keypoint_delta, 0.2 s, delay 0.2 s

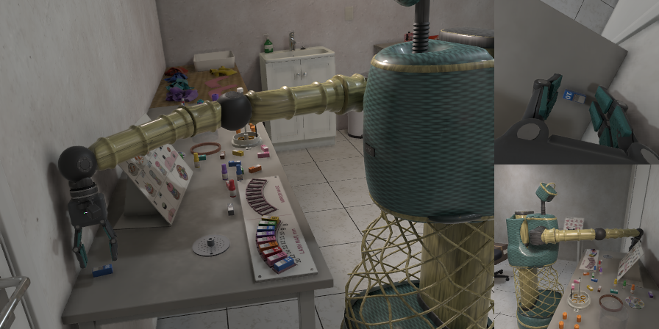R -421 586 925, 6 98 -20, -96 1 -28, 61. Base. Camera 1449, -4 38 92, 100 9 0

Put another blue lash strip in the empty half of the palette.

R499503500498501500498500501 B500500500
